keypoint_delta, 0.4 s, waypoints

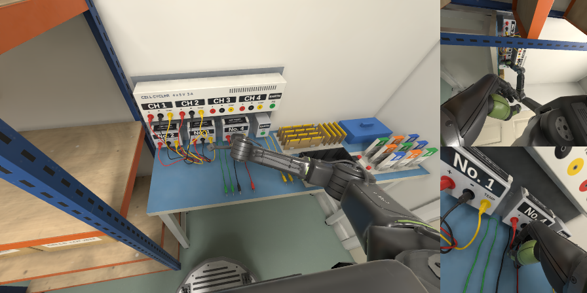R 65 576 488, 2 98 19, 8 -20 98, 0, tips 15 37 124, 16 54 126, 7 38 65, -10 41 64, -22 39 58. L -218 564 -53, 75 -66 5, -7 -15 -99, 10, tips 15 -34 125, 21 -59 126, 4 -59 126, -13 -60 122, -28 -62 109. Base. Head -9 49. Camera 612, 0 75 67, 100 0 0

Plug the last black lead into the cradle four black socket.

R518484474502500492502501492t501501500i500498500m499505508r500500500l500500500 L499500503501501505500500496t500500500m500500500r500500500l500500500 B501500501
